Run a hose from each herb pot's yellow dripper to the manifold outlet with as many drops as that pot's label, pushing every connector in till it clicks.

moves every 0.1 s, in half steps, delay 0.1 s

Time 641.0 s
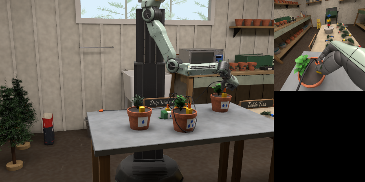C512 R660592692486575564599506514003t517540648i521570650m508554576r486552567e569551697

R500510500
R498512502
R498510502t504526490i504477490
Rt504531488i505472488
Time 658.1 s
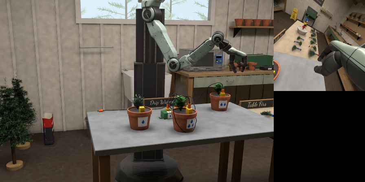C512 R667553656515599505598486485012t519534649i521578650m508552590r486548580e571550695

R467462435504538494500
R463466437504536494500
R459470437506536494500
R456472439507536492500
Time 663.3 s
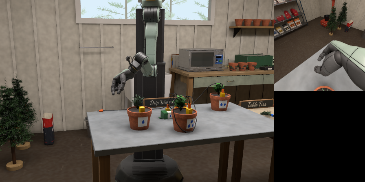C512 R468586627475577441428527564012t519534649i521578650m508552590r486548580e527564721

R458550575506538506500
R464552578506536506500
R470554580507536509500
R474556582507536509500
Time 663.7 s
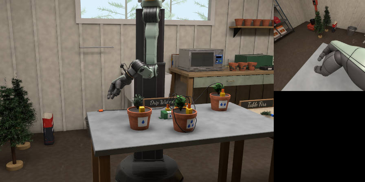C512 R458597645457577453448521583012t519534649i521578650m508552590r486548580e528564727

R482558583509534511500
R488556581509532511500
R495554572511526511500
R497550562511520509500
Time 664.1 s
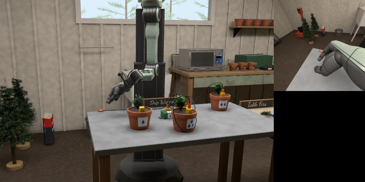C512 R454610663442576470468513594012t519534649i521578650m508552590r486548580e530564732

R500542548512514507500
R503534536510510505500
R504526524508508503500
R501518514
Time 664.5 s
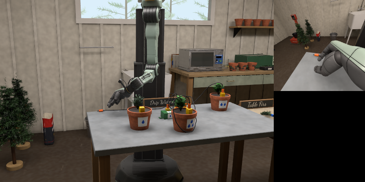C512 R454618674435574482477504597012t519534649i521578650m508552590r486548580e531564734

R500508506502502500500
hold
hold
hold
B494500500
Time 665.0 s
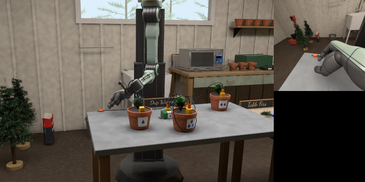C512 R454620675435574484479502598012t519534649i521578650m508552590r486548580e531564734

B482500500
B468500500
B461500500
B463500500
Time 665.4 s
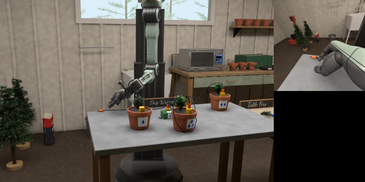C512 R454620682435574485479502598012t519534649i521578650m508552590r486548580e531564741

B473500500
hold
hold
hold
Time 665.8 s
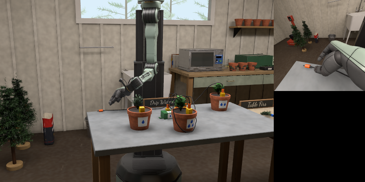C512 R454620695435574483479503598012t519534649i521578650m508552590r486548580e531564753

hold
hold
hold
hold
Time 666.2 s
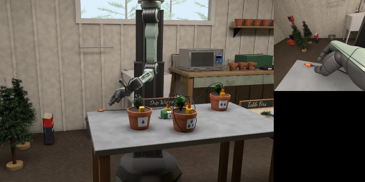C512 R454620694435574484479503598012t519534649i521578650m508552590r486548580e531564752

hold
hold
hold
R490504501
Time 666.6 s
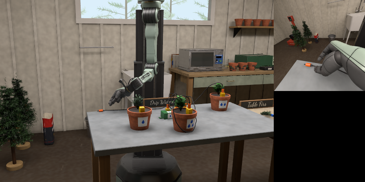C512 R454620694435574484479502598012t519534649i521578650m508552590r486548580e531564752

R478512498
R462522493500502500500
R450528492
R448532494500502500500
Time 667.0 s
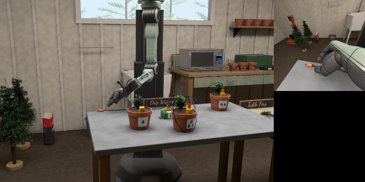C512 R449623693435574484479503598012t519534649i521578650m508552590r486548580e530564749

R456532495500502500500
R470530496
R484528497
R492522499
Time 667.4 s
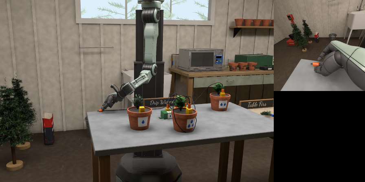C512 R439630692435574485481503598012t519534649i521578650m508552590r486548580e527564742

R496514500
R498506500
hold
Rt499501500
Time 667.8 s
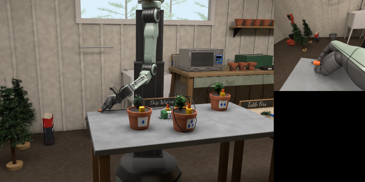C512 R438632692434574485481502598012t520534649i521578650m508552590r486548580e526564740

hold
Rt499503500i500498500
R500504498t499506500i500494500
R500502498
Rt500506498i501494498m500500499r500500499
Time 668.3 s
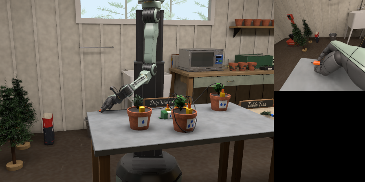C512 R438632692434574485481502598009t520536649i521577651m508552590r486548580e526564740

R500502498t500515496i502486496m500500496r500500497
Rt500510497i501491497r500500496
Rt500513497i502488497m500500496
Rt500516495i502485495m500500496r500500496
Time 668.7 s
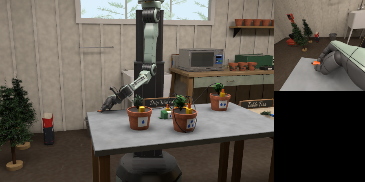C512 R438633691435574485481503598002t521540649i521572650m508553587r486548577e526564740

Rt499509498i501492498m500500496
Rt500511497i502490497m500500496r500500497
Rm500500496r500501497
Rt500513496i502487496m500500496r500501497
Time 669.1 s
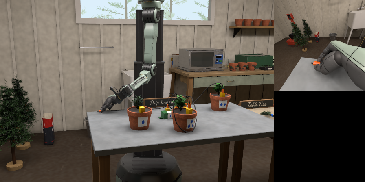C512 R438633691435574485481503598002t521541649i521572650m508553582r486548573e526564740

R500500500t500509497i501492497m500500496r500501497
R500498500t500511497i501490497m500500497r500501497
R500494500t500508498i501492498m500501497
R500490500t500509497i501491497r500501498
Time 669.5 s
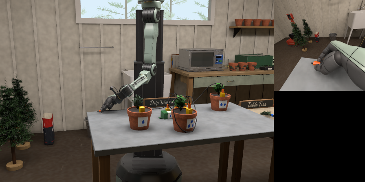C512 R438632691435574485481503598002t520541649i521572650m508553577r486550569e526564740

R500484500r500502499
R500480500
R500480500t501510497
R500482500
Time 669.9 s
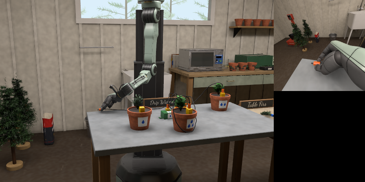C512 R438629691435574485481503598003t520541648i521572650m508554576r486552568e526564741

R500490500
R498496500
hold
R500500500
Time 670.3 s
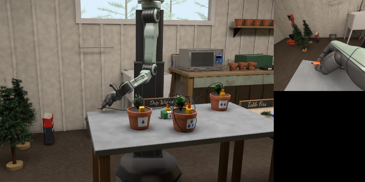C512 R438627691435574485481503598003t520541648i521572650m508554576r486552568e526564742

R502498500
R505490492500496500500
R509480485500492500500
R520464473500484500500
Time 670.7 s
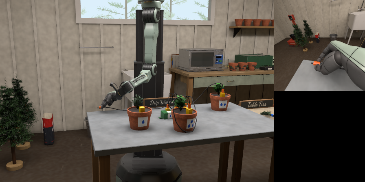C512 R439625690435574484479503598003t520541648i521572650m508554576r486552568e527564742

R527450462502476500500
R531442456506470498500t502512497i502489497
R536438453508466499500t502514496i502487496
R538440453510466499500t502516495i503484495
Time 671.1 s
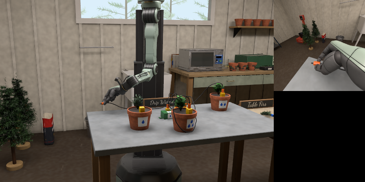C512 R445614681440576474461500592003t520541648i521572650m508554576r486552568e529564747

R539442455512466499500t502518494i503481493
R540442453514464499500t502520493i503479492
R543444455514464499500t503523492i504478491
R545446455514466499500
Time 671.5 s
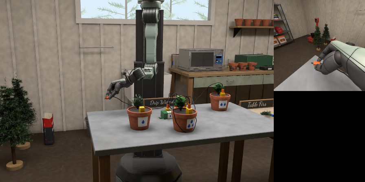C512 R455601671448579467438492578002t520541648i521571650m508554576r486552568e530564750

R545448455516466499500
R547450455516466501500
R549450456514466501500
R551452456516466501500
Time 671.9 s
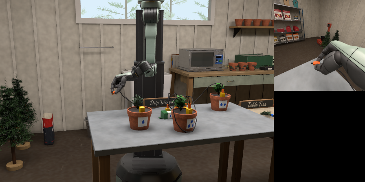C512 R466590661457583465420483558001t520542648i524571650m508554576r486552568e529564751

R551454456516466501500
R553454456516466503500
R556456454516466503500
R558458454518468503500
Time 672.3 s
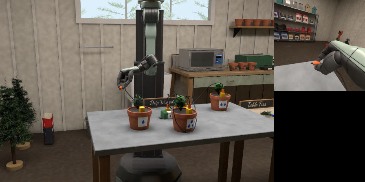C512 R478580651464587466409476533001t520542648i524571650m508554576r486552568e528564748

R558460454518468503500
R560462452518468505500
R560464452520468505500t504522492i501479492
R562466450520470505500t504520493i501482493
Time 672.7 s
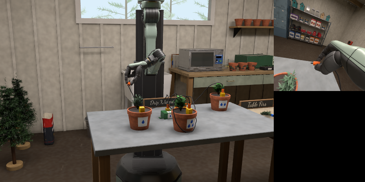C512 R491571642468590470405469506002t520542648i524571650m508554576r486552568e528564740

R562470448521470508500t504522492i502480492
R560474446523472508500t503520493i503482493
R558478446523474508500t502517494i502484494
R554484444525476508500t502515495i502486495
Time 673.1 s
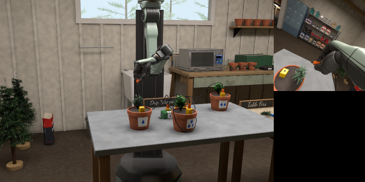C512 R505565631468593480409464480002t522541649i521571650m508554575r486552568e531563728

R548490443527478508500t502513496i502488496
R540498443529482508500t502516495i502485495
R532504444531484510500t502519494i503483494
R522510446533488511500t501521493i503481493
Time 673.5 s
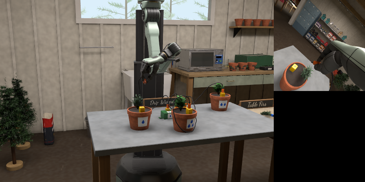C512 R514563619463593495416465459002t522541649i521572650m508554575r486552568e537559714

R512516449533492509500t502523492i504478492
R503520454533494509500
R497522460533494509500t502522492i504479492
R491522465535496509500t501521492i503480492
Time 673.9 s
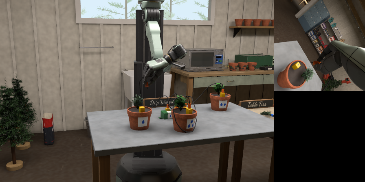C512 R516567609456588517421471445002t522542649i522571650m508554575r486552568e541553699

R486522469535498509500t501520493i502481493
R486524471536500507500t501519493
R486524473534500507500
R484522477532500506500i503482493
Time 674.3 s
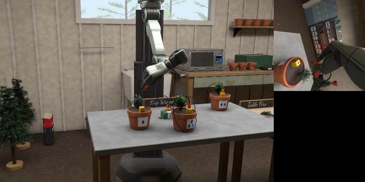C512 R513572603450577541423483439002t522541649i521571650m508554575r486552568e543545686

R483520481528502506500
R489514487520502503500
R495508492512500501500t501520493i504481493
Rt500518494i503483494
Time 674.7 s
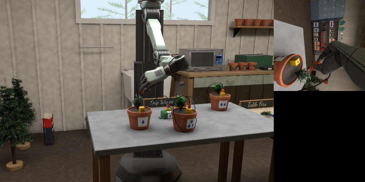C512 R510575600448565555423491437002t522541648i521571650m508554575r486552568e544535675

R500500500500500500500t500512496i502488496r500500499
Rt499509497i500491497
Rt500509497
Rt500510497
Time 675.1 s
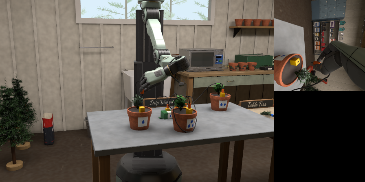C512 R510575600448565556423492437003t521541648i521572650m508554575r486552567e544534673

hold
hold
R500510500502500500500
R502524500
R504540500502500500500
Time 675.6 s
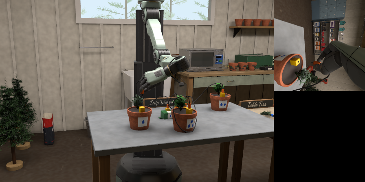C512 R510576600448564556423492437003t521541648i521572650m508554575r486552567e544534673

R508552501504500502500
R508552503
R506546500502498500500t500513496i502488496r500500501
R502530500t500515495i502486495
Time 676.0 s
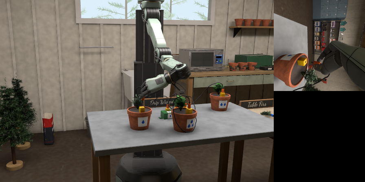C512 R511586600447562558423493437003t521541648i521572650m508554575r486552567e545531671

R500514500t501518494i503483494
R498508502t501516495i503485495
Rt500510497i501491497r500500499
hold
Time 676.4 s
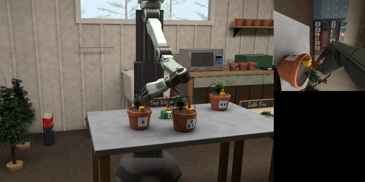C512 R512591600447562558423493436002t521541648i522571650m508554575r486552568e545530669

hold
hold
hold
R496502502
R492506503
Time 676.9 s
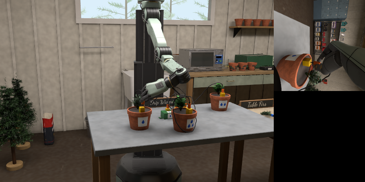C512 R512591600447562557423493436002t521541648i521572650m508554575r486552567e545530670

R492508503
R492506503
R494506502
R498508502
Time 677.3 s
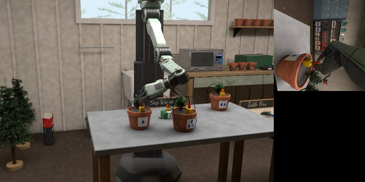C512 R510593601447562557423493436002t521541648i521572650m508554575r486552567e544531670

hold
R500504500t502511497i502489497r500500501
Rt502513496i502486496
Rt502516495i502484495
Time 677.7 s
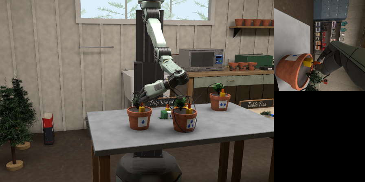C512 R510593601447562557423493436002t520541648i521572650m508554575r486552567e544530670

Rt503518494i503482493
Rt503520493i503480492
R500504502t504524492i504477491
R500508504t504527490i505475490
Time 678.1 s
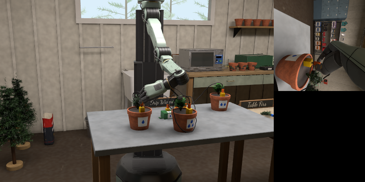C512 R510593601447562557423493436002t520541648i521571649m508554575r486552568e544530670

R500512504t504528489i505474489
R502516506t504526490
R502514504t502513495i498486494
R502508500t501511496i495489496
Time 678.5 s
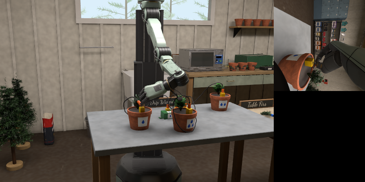C512 R510595602447562557423493436000t520552645i530562647m508554575r486552568e544530670

R500504500t499491503i492510503m499499514r500496512
R500502500t501499501i497501500m500499512r500497511
Rt502492503i498506502m500499507r500499507
R500500500m500500503r500500503
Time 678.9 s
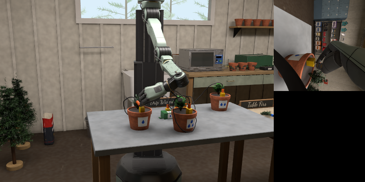C512 R510597602447562557423493436000t519548647i522567649m508552586r486548576e545530669

hold
Rt500498500m500500503
R500494500i500501500
R498490500
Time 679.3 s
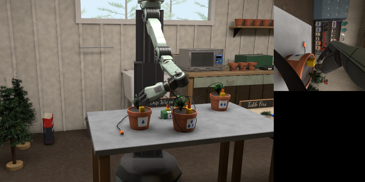C512 R510597602447562557423493436000t520543649i521570650m508552589r486548579e545530669

R498492500
hold
hold
hold
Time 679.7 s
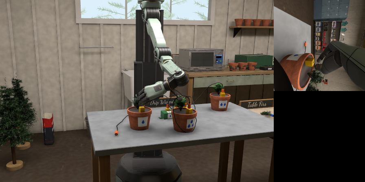C512 R510595602447562557423493436000t520542649i521570650m508552590r486548579e544531670

R501490492t500497500i500503500
R501476480502498498500t500494500i499506500
R505458460500494496500t500492500i499508500
R508444444497490492500
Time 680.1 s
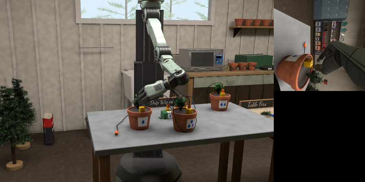C512 R510593600447562558424494436003t519540649i521573650m508552590r486548579e545529668

R515434433495484488500t500496500
R523430430491478485500
R537428435489474487500
R550430444489470489500
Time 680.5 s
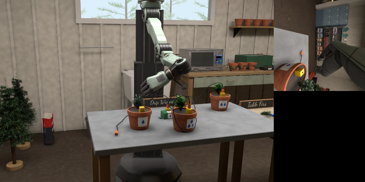C512 R513579585446569549431497427012t519534649i521578650m508552590r486548579e545524665

R564434453489466491500
R575440464488466493500
R582444476486464495500
R587448488488464495500
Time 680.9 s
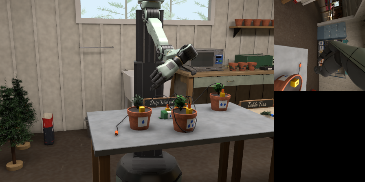C512 R527565574442576529451495413012t519533649i521578650m508552590r486548579e549527668

R590456503490464497500
R591462513490464499500
R592470525492464499500
R594474533492462501500
